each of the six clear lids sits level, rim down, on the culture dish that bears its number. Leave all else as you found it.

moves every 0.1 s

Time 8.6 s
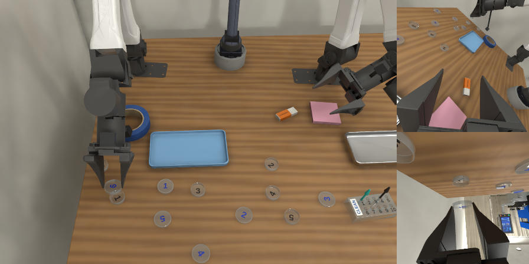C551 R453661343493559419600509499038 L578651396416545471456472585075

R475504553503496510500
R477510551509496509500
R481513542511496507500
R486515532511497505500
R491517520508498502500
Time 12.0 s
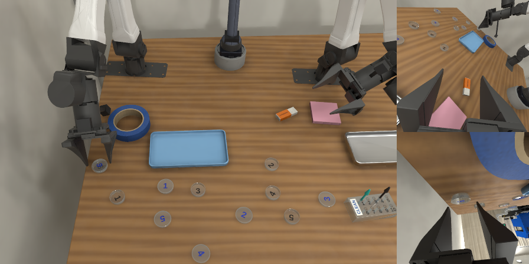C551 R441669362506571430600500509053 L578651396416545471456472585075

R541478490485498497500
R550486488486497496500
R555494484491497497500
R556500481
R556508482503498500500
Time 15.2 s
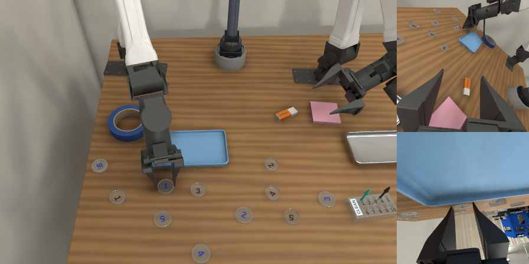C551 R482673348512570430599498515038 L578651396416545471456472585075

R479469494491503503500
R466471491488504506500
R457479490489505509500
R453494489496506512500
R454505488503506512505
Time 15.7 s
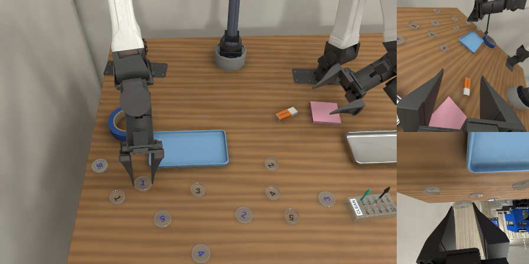C551 R468664344501562421599510509038 L578651396416545471456472585075

R461511488506505510500
R470512488506504508500
R481512493505503505507
R489511497
R494508499
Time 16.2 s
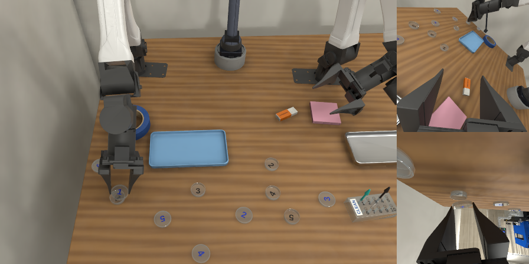C551 R456669341490567427598520505038 L578651396416545471456472585075

hold
hold
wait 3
R497505497501500501500
R496507496501500500500
R495510498502500500500
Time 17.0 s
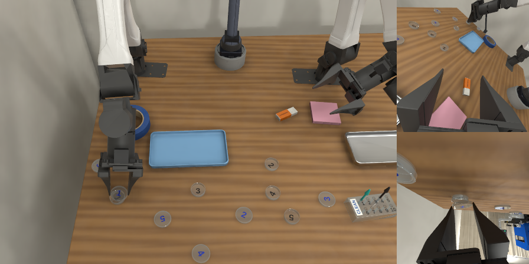C551 R455671342490568428598520505038 L578651396416545471456472585075

R494509499
R495506497501500495500
R496504496501500490500
R496505496502500485500
R498506497503500484500
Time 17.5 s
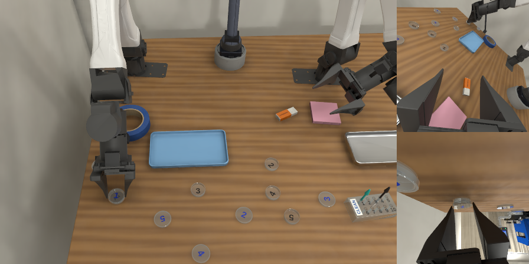C551 R453673341498570428599509506038 L578651396416545470456472585075

R498505498502500488500
R499504500
R499504500
hold
R499504500502501499515
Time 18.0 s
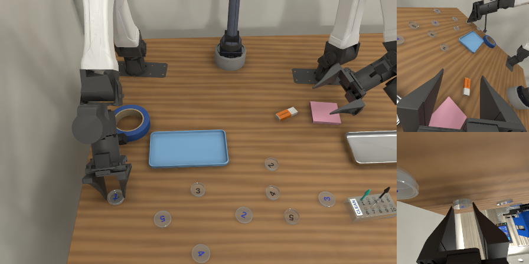C551 R453673340505570429600500506038 L578651396416545471456472585075

hold
hold
hold
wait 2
R502490498499499499500
R507478497497498499500
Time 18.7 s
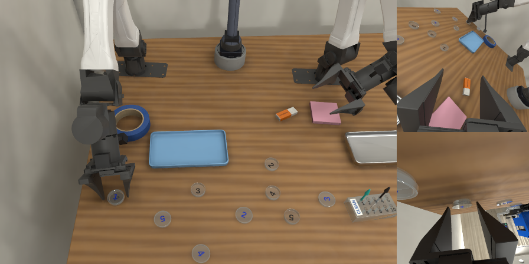C551 R454672340506570429600499507053 L578651396416545471456472585075

R514473497494495499500
R523474494491492499500
R537480486489488498500
R547489480490486498500
R552497478495484499500
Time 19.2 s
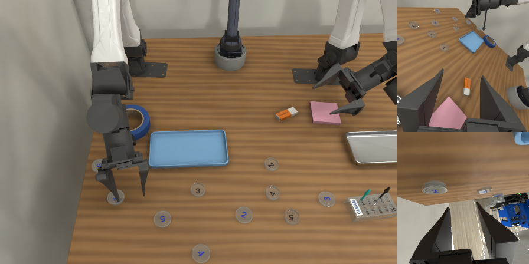C551 R468665335518561423598499521053 L578651396416545471456472585075

R550506477502484501500
R542512481506486503500
R532516487508490503500
R521515493506493503500
R512512496
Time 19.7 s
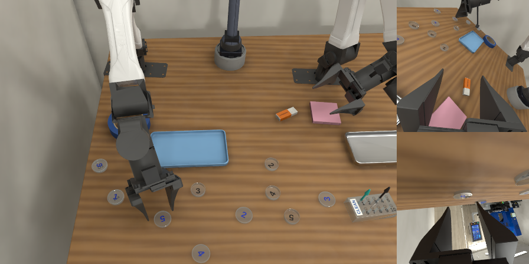C551 R482669328527567431593500536053 L578651396416545470456472585075

R507508498
hold
hold
hold
R503507499502499500500
R504510499
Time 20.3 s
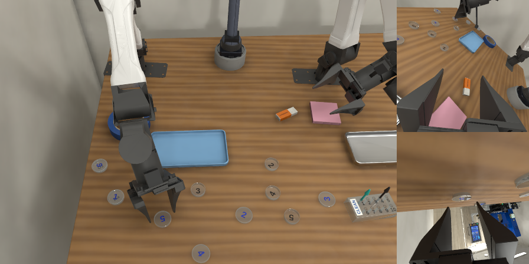C551 R483670328527567431593500537053 L578651396416545471456472585075

R505513499503499499500
R504513499
R503513501502500499500
R503512502502500500500
R502511503502500500483
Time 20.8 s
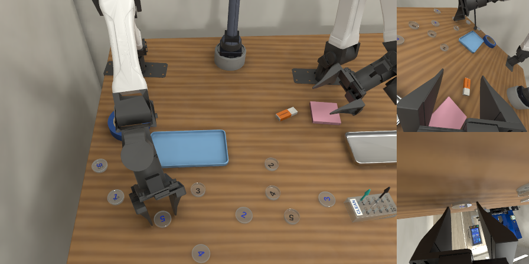C551 R483674328528569433593499537053 L578651396416545470456472585075

hold
hold
R502511503502500500497
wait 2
R502494501500500500500
R504477499498500499500
R512465499497499497500
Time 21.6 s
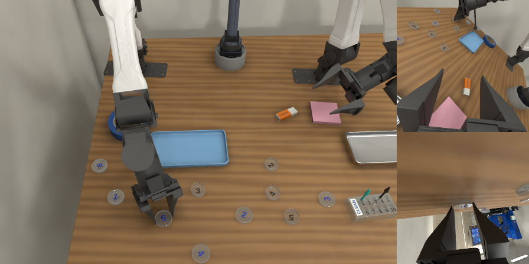C551 R483673328528569433593498537038 L578651396416545471456472585075

R522456498495498495500
R537455497492497492500
R549461498491496490500
R557473498492495489500
R558482497494495490500
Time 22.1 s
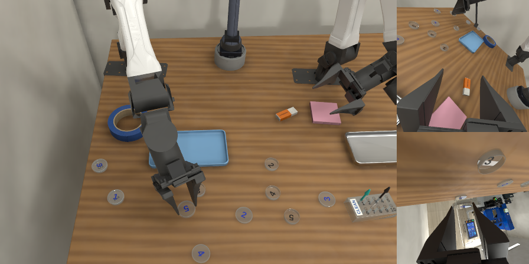C551 R499663329537562431591492541038 L578651396416545471456472585075

R559487496496495491500
R559493496499495493500
R558501499502495495500
R557507501504495496500
R558511503507495498500
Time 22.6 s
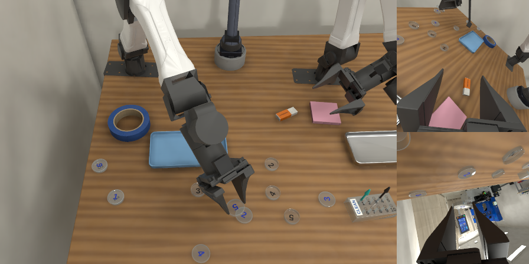C551 R526658327549556433586483549038 L578651396416545470456472585075

R557512502508496500500
R556514502509496502500
R553517502509496503500
R544521503509497504500
R533524504508498504500
